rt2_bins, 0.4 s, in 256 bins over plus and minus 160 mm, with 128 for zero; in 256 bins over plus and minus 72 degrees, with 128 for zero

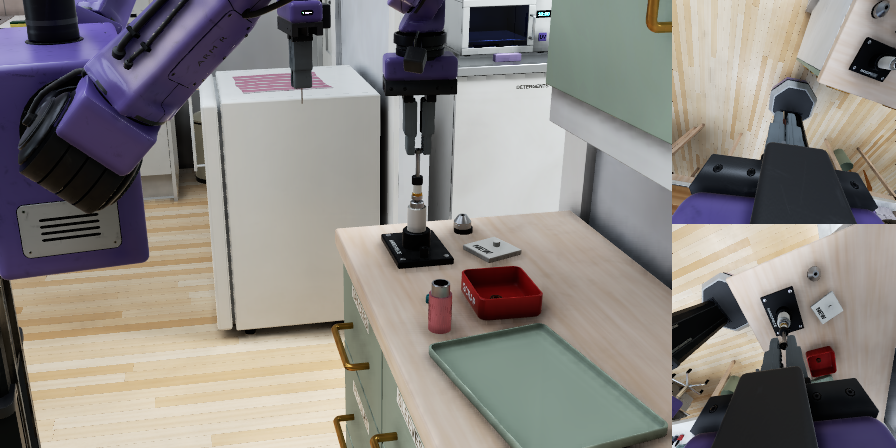R 508 -71 162, 0 0 -100, 96 -27 0, 11. L 403 157 217, 0 0 -100, 0 -100 0, 5. Base. Camera 90 -1077 467, 26 89 -36, 96 -29 -2

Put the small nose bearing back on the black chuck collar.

0 128 128 126 128 128 160 254 128 128 128 128 128 128 255 128 128 128
